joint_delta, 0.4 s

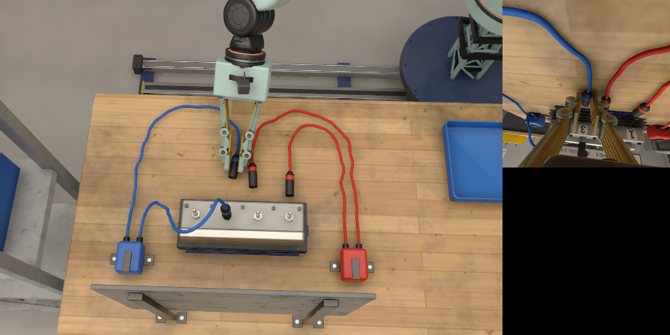R joints 64 60 78 72 38 65, 684 -865 28, 70 -9 -71, 12 99 0, 20. Torso joints 146. Camera 1144 -806 1184, -36 -2 -93, -3 100 -1

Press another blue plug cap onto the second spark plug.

R498476501464504473480
